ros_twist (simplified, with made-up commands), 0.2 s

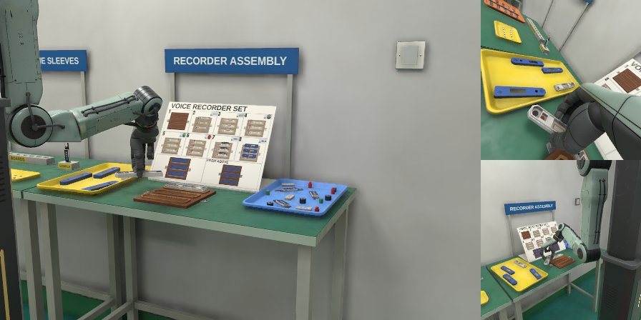R 475 -33 75, -1 2 -100, 79 62 0, 28, tips 20 32 149, 30 78 150, 8 79 150, -13 50 71. Base. Camera -740 -928 399, 90 40 -19, 41 -91 1

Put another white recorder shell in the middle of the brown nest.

twist: {linear: {x: 0.009, y: -0.211, z: -0.001}, angular: {x: 0.00, y: 0.02, z: -1.04}}
gripper: {position: 0.013}
thumb: {thumb_x: 0.000, thumb_y: 0.000, thumb_z: 0.000}
index: {index_x: 0.000, index_y: 0.000, index_z: 0.000}
middle: {middle_x: 0.000, middle_y: 0.000, middle_z: 0.000}
ring: {ring_x: 0.000, ring_y: 0.000, ring_z: 0.000}
cmd_vel: {linear: {x: 0.000, y: 0.000}, angular: {z: 0.00}}
